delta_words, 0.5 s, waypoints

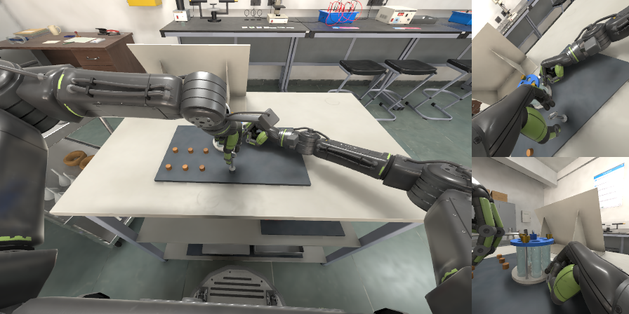R 19 400 451, -83 56 1, -36 -55 75, 0, tips 21 44 81, 17 51 125, 6 43 74, -10 41 66, -22 39 60. L -12 334 313, -2 100 -9, -25 -9 -96, 37, tips 15 -21 124, 23 -73 125, 7 -73 125, -10 -40 66, -22 -39 59. Base. Head 2 48. Camera 1275, 0 74 67, 100 0 0

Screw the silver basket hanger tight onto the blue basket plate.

R down 7 tipright 1 open 1t500500500i499502500m500500500r500499501l500500501 L down 62 tipaway 0 close 13t500493500i500507500m500508500r500500500l500500500 B500500500
